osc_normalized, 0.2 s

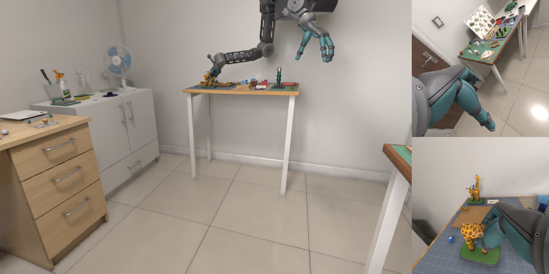R 352 -522 898, 42 -50 -76, -72 -69 6, 11, tips 15 28 124, 15 63 125, 6 45 62, -10 44 55. L 272 410 1039, 7 -4 -100, 27 -96 6, 96, tips 15 12 123, 21 -106 124, 4 -106 125, -13 -107 122. Base. Camera 970 1143 1063, -30 -89 -34, -94 34 -3

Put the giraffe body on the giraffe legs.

[0.000, 0.000, -0.009, 0.000, 0.000, 0.000, 1.00, 0.000, 0.000, 0.000, 0.000, 0.000, 0.000, 0.000, 0.000, 0.000, 0.000, 0.000, 0.000, 0.000, 0.000, 0.000, 0.000, 0.000, 0.000, -1.00, 0.000, 0.000, 0.000, 0.000, 0.000, 0.000, 0.000, 0.000, 0.000, 0.000, 0.000, 0.000, 0.000, 0.000, 0.000]
